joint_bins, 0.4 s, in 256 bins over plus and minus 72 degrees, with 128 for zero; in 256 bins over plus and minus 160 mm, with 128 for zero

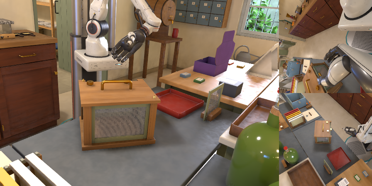R joints -40 5 133 -79 96 -130, 444 -6 1028, 72 -66 -20, -61 -48 -63, 78, tips 21 18 177, 30 117 178, 6 116 178, -18 113 172, -39 116 155. Torso joints 496. Base. Camera 1535 -537 1282, -79 48 -38, 49 87 8

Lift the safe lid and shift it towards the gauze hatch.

142 109 131 146 96 158 84 128 138 128 128 114 128 128 115 128 128 115 128 128 114 128 128 128 128 128
